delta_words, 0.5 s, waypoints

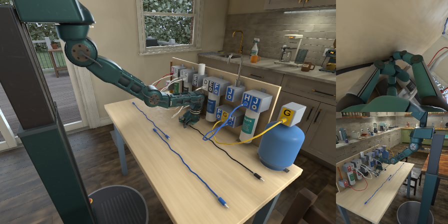R 105 569 943, -36 72 60, -37 -70 61, 22, tips 0 29 107, 11 6 152, -14 8 153. Base. Camera 579, 0 46 89, 100 0 0

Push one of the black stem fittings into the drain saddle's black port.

R left 3 up 22 near 7 tipaway 0 close 15t500500500i482490488m520488487 B500500500
